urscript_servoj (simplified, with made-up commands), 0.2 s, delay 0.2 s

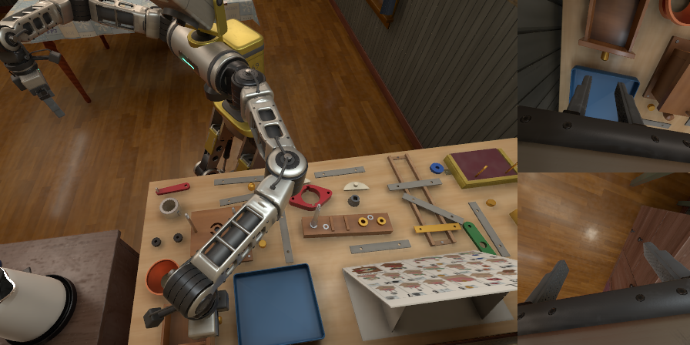R joints 113 37 -99 80 -72 98 -137, 501 -203 270, 0 0 -100, 0 100 0, 110. L joints 95 72 -89 59 -92 95 -45, 435 585 166, 0 0 -100, -52 -86 0, 35. Torso joints 384. Base. Camera 394 740 827, -33 -47 -82, -79 62 -4
right: servoj([1.9780, 0.6401, -1.7354, 1.4040, -1.2635, 1.7056, -2.3835])
right: rq_move(0)
left: servoj([1.6567, 1.2566, -1.5565, 1.0237, -1.5973, 1.6655, -0.7791])
left: rq_move(174)
set_torso([0.384])
set_base([0.000, 0.000, 0.0000])

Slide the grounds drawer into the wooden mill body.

left: servoj([1.5291, 1.2270, -1.5733, 1.0088, -1.5598, 1.5266, -0.7723])
left: rq_move(175)
set_base([0.000, 0.000, -0.0001])
